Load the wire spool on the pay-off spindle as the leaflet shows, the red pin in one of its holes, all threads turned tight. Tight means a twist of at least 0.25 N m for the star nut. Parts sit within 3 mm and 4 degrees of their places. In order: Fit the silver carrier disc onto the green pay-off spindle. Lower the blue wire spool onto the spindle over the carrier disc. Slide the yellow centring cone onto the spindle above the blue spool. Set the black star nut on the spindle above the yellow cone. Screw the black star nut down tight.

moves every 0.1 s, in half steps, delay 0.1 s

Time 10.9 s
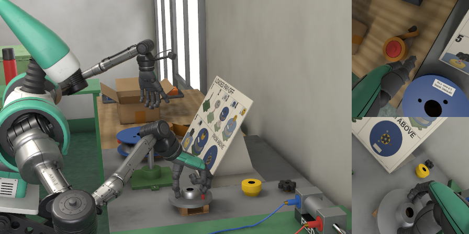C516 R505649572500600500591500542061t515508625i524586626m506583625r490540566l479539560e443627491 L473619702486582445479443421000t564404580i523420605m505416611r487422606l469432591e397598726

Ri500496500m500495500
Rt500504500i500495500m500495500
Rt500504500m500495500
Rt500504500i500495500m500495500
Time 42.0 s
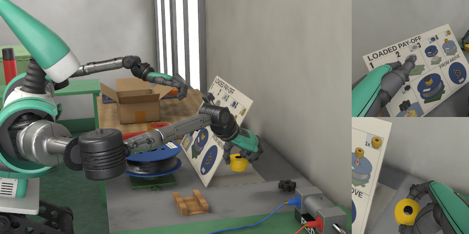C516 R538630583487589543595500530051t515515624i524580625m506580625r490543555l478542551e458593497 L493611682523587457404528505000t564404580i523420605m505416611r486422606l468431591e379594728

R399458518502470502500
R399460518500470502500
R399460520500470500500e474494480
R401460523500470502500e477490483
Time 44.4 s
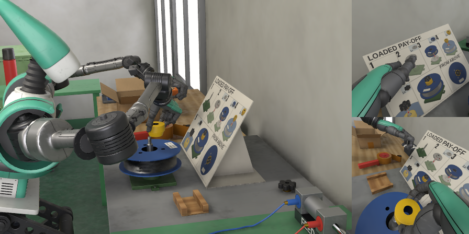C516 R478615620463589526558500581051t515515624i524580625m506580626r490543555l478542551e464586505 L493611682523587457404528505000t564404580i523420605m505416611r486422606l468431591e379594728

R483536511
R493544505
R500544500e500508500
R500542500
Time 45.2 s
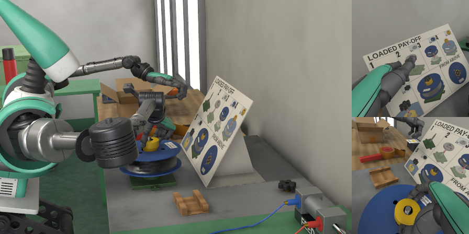C516 R475630622462589526558500581051t516515624i524580625m507580626r490543555l478542551e465590505 L493611682523587457404528505000t564404580i523420605m505416611r486422606l468431591e379594728

hold
hold
Rt500514498i499493499m499494498
Rt500505500i500498500m500498500
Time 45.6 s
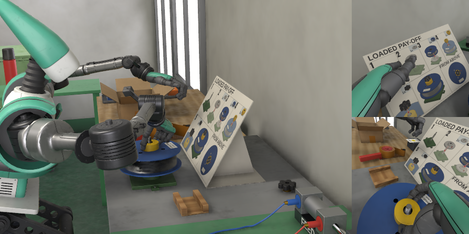C516 R475630622463589527558500581051t516514624i524580625m507580625r490543555l478542551e465590504 L493611682523587457404528505000t564404580i523420605m505416611r486422606l468431591e379594728

Rt500499500i500501500m500501500
Rt500499500i500502500
Rt500499500i500502500m500502500
Rt500498500i500502500m500503501
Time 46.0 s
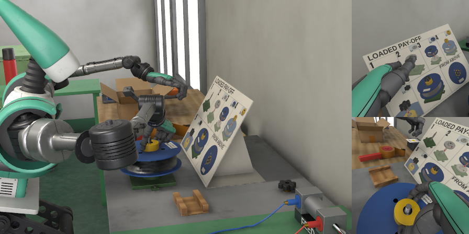C516 R475631622463589527558500581054t516512624i524582625m507581625r490543555l478542551e464590504 L493611682523587457404528505000t564404580i523420605m505416611r486422606l468431591e379594728

Rt500494500i500505500m500507501r500499501l500499501
Rt500490500i500510500m499514500r500499502
Rt499490500i500509500m499517500r500498506l501498505
Rm498514500r500499504l501499503
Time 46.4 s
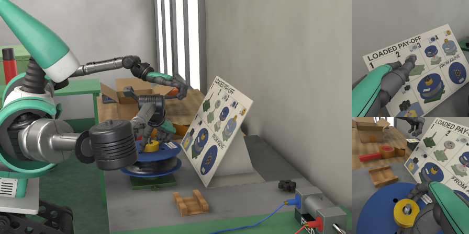C516 R475631622463589527558500581070t516504625i524590625m507589625r490542557l478541552e464590504 L493611681523587457404528505000t564404580i523420605m505416611r486422606l468431591e379594728

Rm498509500r500499507l501499506
Rr500499505
Rm499502500r500499504l500499504
Rm499499500
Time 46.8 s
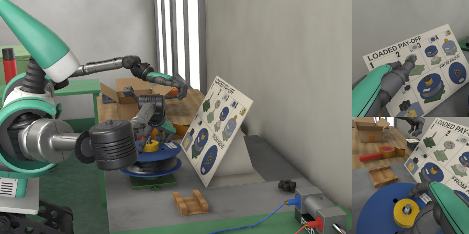C516 R475631622463589527558500581081t515500624i524593625m506600625r490540564l479539558e464590504 L493611682523587457404528505000t564404580i523420605m505416611r486422606l468431591e379594728

R500500500m499498500
R500494500m499497500
R500484500m499496500
R505464497m500495501
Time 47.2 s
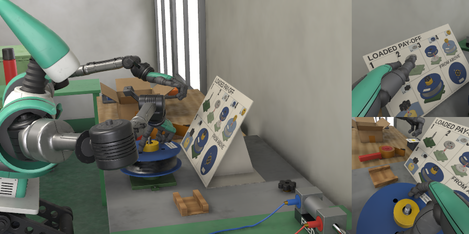C516 R475630622463589526558500581081t515500624i524593625m505598625r490540566l478539560e464590504 L493611682523587457404528505000t564404580i523420605m505416611r486422606l468431591e379594728

R515450489500502500500
R538452470500514500500m501498500
R558470452500528500500
R578484438500536500500e466498460
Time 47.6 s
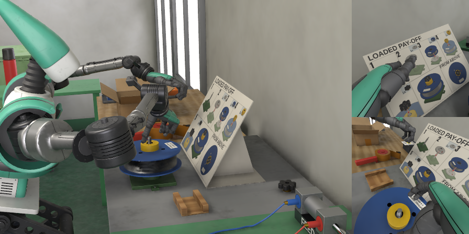C516 R482621617465589529565500576078t515500624i524593625m506593625r490540566l478539560e462588501 L493611682523587457404528505000t564404580i523420605m505416611r486422606l468431591e379594728

R586494429500538500500e465498463
R591498426500538500500
R591498426500540500500
R590500428500538500500
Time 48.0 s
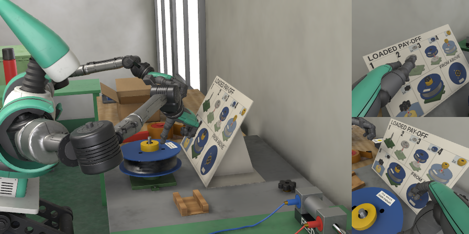C516 R498621605473589537581500559079t515500624i524593625m506593625r490540566l478539560e457588496 L493611682523587457404528505000t564404580i523420605m505416611r486422606l468431591e379593728

R592500429500538498500
R592500429500538498500
R590498428498540500500
R590498428498540500500
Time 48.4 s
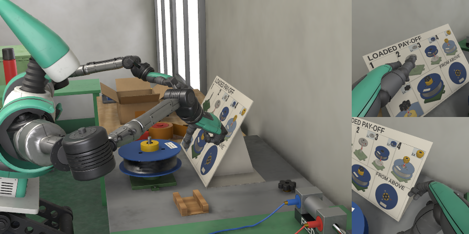C516 R517621591484589543594500535079t515500624i524593625m506593625r490540566l478539560e453590492 L493611682523587457404528505000t564404580i523420605m505416611r486422606l468431591e379593728

R589500432500538500500
R590512445500538498500e510494508
R593524462500540498500
R594540482498540498500
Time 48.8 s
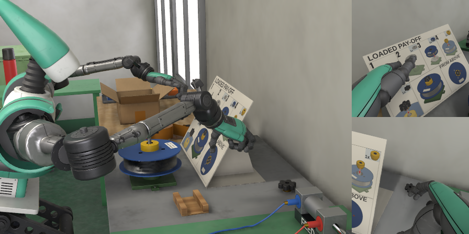C516 R536622579496589546600500509079t515500624i524593625m506594625r490540566l478539560e454590493 L493611681523587457404528505000t564404580i523420605m505416611r486422606l468431591e379594728

R595550499498538500500
R594560509498538500500
R594562511500540498500
R591562512500538498500
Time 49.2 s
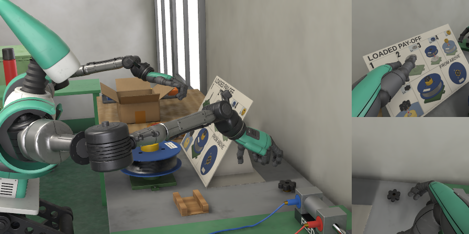C516 R555633578507589545599501483079t515500624i524593625m506594625r490540566l478539560e462590501 L493611682523587457404528505000t564404580i523420605m505416611r486422606l468431591e379594728

R586558511498536498500
R565544511498528498500
R541530507498518498500
R520512504500510498500
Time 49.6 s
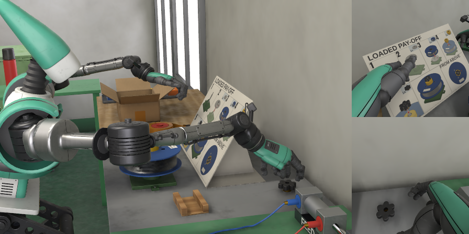C516 R571643580517589542592500462079t515500624i524593625m506594625r490540566l478539560e472593515 L493611682523587457404528505000t564404580i523420605m505416611r486422606l468431591e379594728

hold
hold
hold
R500500500
Ri499501500m500499500
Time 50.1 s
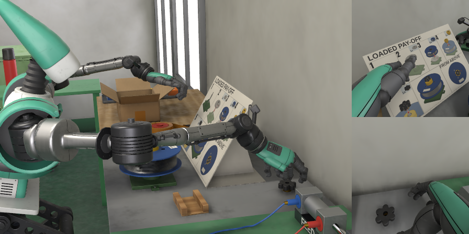C516 R573644581519589541591500459079t515500624i524593625m506594625r490540566l478539560e473594518 L493611682523587457404528505000t564404580i523420605m505416611r486422606l468431591e379594728

Rt500497500i497504500m499488499
Rt500493500i494509500m499462482
Rt500490499i493510499m500456463
Rt500492498i494507498m501470457
Rm501488473
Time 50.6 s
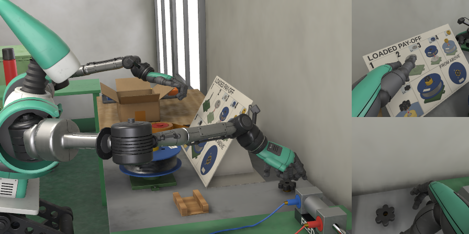C516 R573644581519589541591500459072t515492624i518603625m505555605r490540566l478539560e473594518 L493611682523587457404528505000t564404580i523420605m505416611r486422606l468431591e379594728

hold
Rt500499500m500499494
hold
Rm500500497
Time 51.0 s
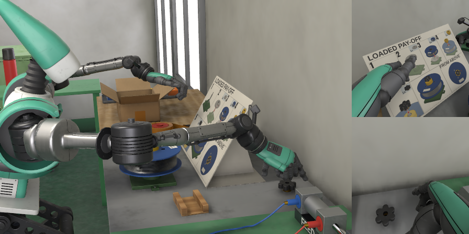C516 R573644581519589541591500459071t515488623i515604624m506544576r490540566l478539560e473594518 L493611682523587457404528505000t564404580i523420605m505416611r486422606l468431591e379594728

hold
Rt500506502i500498501
R503504507t500512501i500493501
R504512517500498500500t500515501i500488501
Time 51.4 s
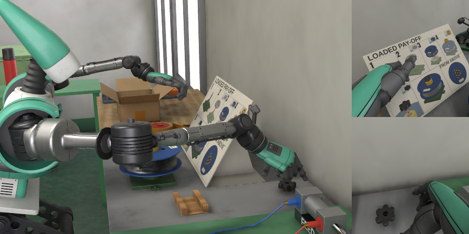C516 R573644581519589541591500459067t515491624i515602625m506544575r490540566l478539560e473594518 L493611682523587457404528505000t564404580i523420605m505416611r486422606l468431591e379594728

R509526533t500511500i500487500
R513536544500498500500t500499500i500498500
R516542547498498500500t500507500i500492500m500500498r500500499l501500499
R515538542t500501500i500499500m500499500r500500501l501500500
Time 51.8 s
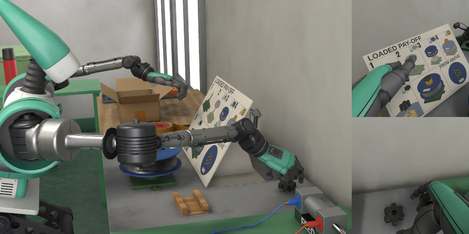C516 R575650588518589542592500461051t515502625i515591626m506544574r490540566l478539560e475596523 L493611682523587457404528505000t564404580i523420605m505416611r486422606l468431591e379594728

R512528529t500507500i500494500m500500499r500500499l500500499
R508518518t500499500i500501500m500500501r500500501l500500501
R505508507t500502500i500497500
Rt500499500i500501500
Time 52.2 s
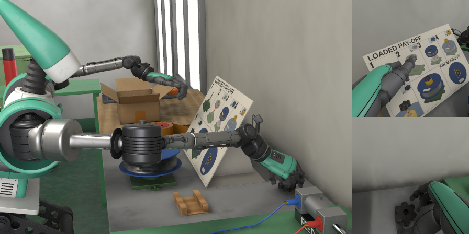C516 R577656593518589541592500461043t515507625i515586626m506544574r490540566l479539560e478599531 L493611682523587457404528505000t564404580i523420605m505416611r486422606l468431591e379594728

R500498500
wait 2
Rt500502500i500497500
Ri500496500
hold
Rt500502500i500496500
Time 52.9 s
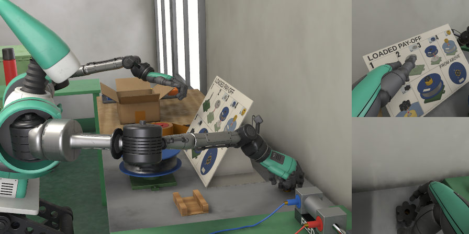C516 R577656593518589541592500461040t515508625i515583626m506544574r490540566l479539560e478599532 L493611682523587457404528505000t564404580i523420605m505416611r486422606l468431591e379594728

Ri500496500
Rt500502500i500496500
Rt500502500i500495500
Rt500502500i500495500
Rt500503500i500494500
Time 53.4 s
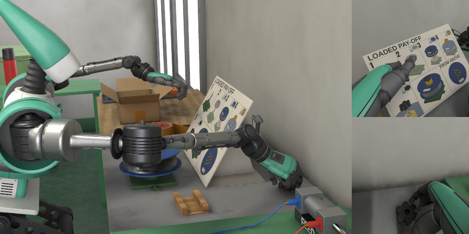C516 R577656593518589541592500461036t515510625i515578626m506544574r490540566l479539560e478599531 L493611682523587457404528505000t564404580i523420605m505416611r486422606l468431591e379594728

Rt500503500i500494500
Rt500504500i500494500
Rt500504500i500494500
Rt500505500i500493500
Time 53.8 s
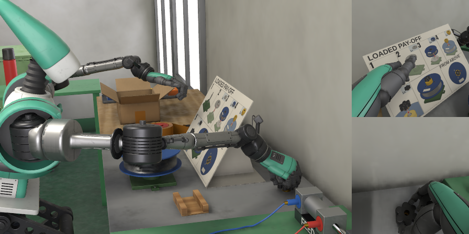C516 R577656593518589541592500461028t515514625i515571626m506544574r490540566l479539560e478599531 L493611682523587457404528505000t564404580i523420605m505416611r486422606l468431591e379594728

Rt500502499i500496499
Rt501507499i501493498m500500498r500500498l500500498
R500500500t501512498i501489497m500500497r500500497l501500497
Rt501514498i501489497m500500497r500500497
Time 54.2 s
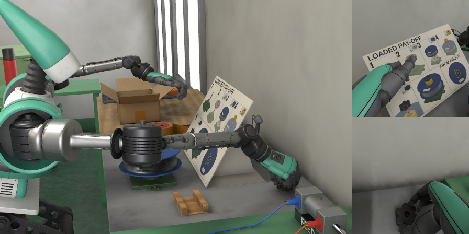C516 R577656593518589541592500461025t515515624i515568625m506544573r490540565l479539558e478599532 L493611682523587457404528505000t564404580i523420605m505416611r486422606l468431591e379594728

Rt501515498i501487497m500500497r500500497l501501497
Rt500509499i501491498m500500497r500500497
Rm500500497r500500497l500500498
Rm500500497r500500497l500500498
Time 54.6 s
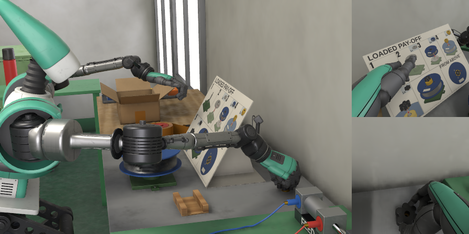C516 R577656593518589541592500461025t515516624i515568625m506544568r490540561l479539555e478599532 L493611682523587457404528505000t564404580i523420605m505416611r486422606l468431591e379594728

Rm500500497l500500498
R498492498
R495484493m500500497r500501498l500501498e498486491
R490470479
R481458465
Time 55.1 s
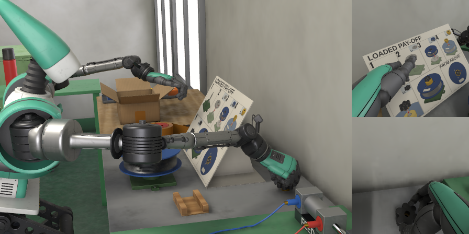C516 R577655593518589541592500461025t515516624i515568625m506544565r490540559l479540553e477599531 L493611682523587457404528505000t564404580i523420605m505416611r486422606l468431591e379594728

R469448456502500500500m500501499r499501499l500501499
R458444458502498500500
R441444470500484500500t501512498i502489497r500502499
R423444489500466502500t501513498i502487497
